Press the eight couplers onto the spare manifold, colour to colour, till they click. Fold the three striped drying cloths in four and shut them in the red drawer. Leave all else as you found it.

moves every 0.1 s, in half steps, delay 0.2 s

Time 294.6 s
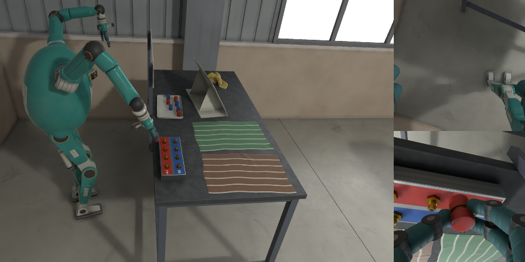C534 R467737579539591516460501592014t500485644i512516646m488516646e397627581 L349697819511599507546501411126t500575645i512426647m488426647e272654795

R514500507506500509500
R527500512509498514500e529518520
R537500520511498520500e539530518 Le500502500
R539500528511498520500e536532514
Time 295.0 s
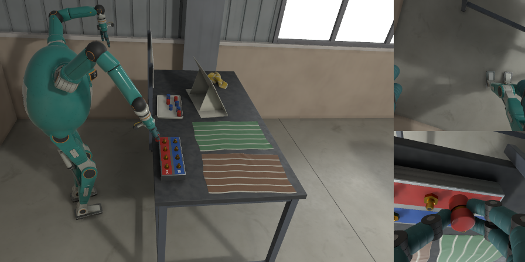C534 R470737581533592520460495591014t500485644i512516646m488516646e401629584 L349697819512599507546501411126t500575645i512426647m488426647e272655795

R534498533507500513500e527526510
R528500533e516516509
R521498528e510508506 Le500494498
R513498520e505504503
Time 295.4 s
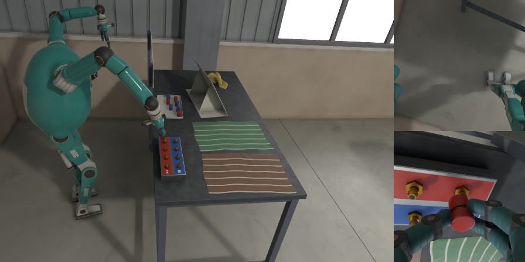C534 R477737587523594525460486591014t500485644i512516646m488516646e407634587 L349697819512599507546501411126t500575645i512426647m488426647e272655796

hold
hold
hold
hold
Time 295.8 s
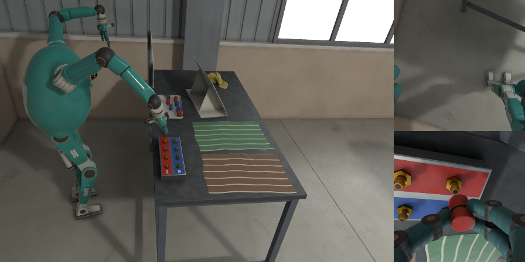C534 R478737590524594525460486591014t500485644i512516646m488516646e408635587 L349697819511599507546501411126t500575645i512426647m488426647e272654795

R500504500
R498508498t500523489i500479490m500477489e500506490
R497512497500500502500e501510485
R497514497e503512487
R498512498500500502500e502510489
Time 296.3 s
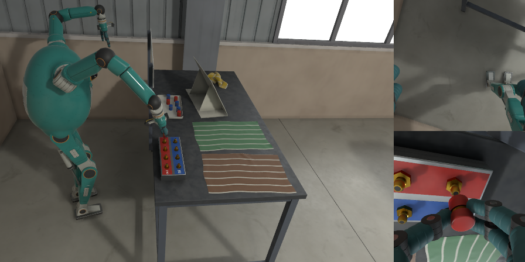C534 R478739590523594525460486591014t500484644i512516646m488516646e408636585 L349697819512599507546501411126t500575645i512426647m488426647e272654795

R500508500e500508490 Le500504502
R500504500
hold
hold
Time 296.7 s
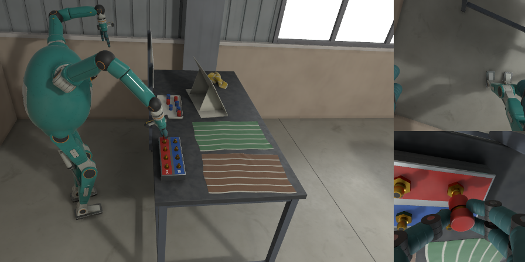C534 R478741589522594525461485591014t500484644i512516645m488516646e408638584 L349697819511599507546501411126t500575645i512426647m488426647e272654795

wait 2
R500502498
R500504498e498504490
R500504498e497506486
R500504500e497506488
R500504500e498504492 Le500502502
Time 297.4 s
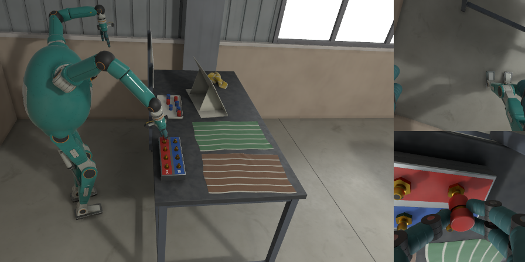C534 R478741589522594525461485591014t500484644i512516645m488516646e408638582 L349697819512599507546501411126t500575645i512426647m488426647e272654795

R500504500e498506492
R500506500e500506490
Re498506490
R500504500
